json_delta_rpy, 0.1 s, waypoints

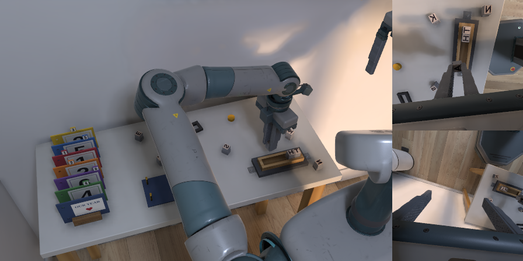R 441 -450 312, 0 0 -100, 0 100 0, 128. L 476 -107 97, 0 1 -100, -100 -7 0, 19. Base. Camera -157 427 1083, 60 -27 -76, -43 -90 -1

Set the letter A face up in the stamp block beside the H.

{"right": {"position": {"x": -0.3, "y": -0.3, "z": 0.0}, "rotation": {"roll": 0.0, "pitch": -0.1, "yaw": 0.0}}, "left": {"position": {"x": -21.3, "y": -33.7, "z": -22.8}, "rotation": {"roll": -0.5, "pitch": 0.2, "yaw": -13.2}, "grip": 0.01}, "base": {"forward": 0.1, "left": 0.3, "turn_left": 0.0}}
